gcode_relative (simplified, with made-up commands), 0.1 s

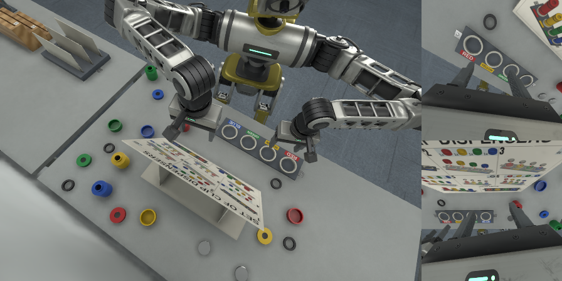R 447 -110 270, 0 0 -100, -4 -100 0, 74. L 353 165 150, -1 0 -100, 12 -99 0, 74. Base. Camera 668 -24 744, -40 -8 -91, -29 96 4

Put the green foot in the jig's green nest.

T1 G91 G1 X-8.0 Y-17.9 Z-11.1 A0.1 B-0.1 C-1.0 S74.0
T2 G91 G1 X19.9 Y11.4 Z-9.5 A0.2 B-0.2 C2.4 S74.0
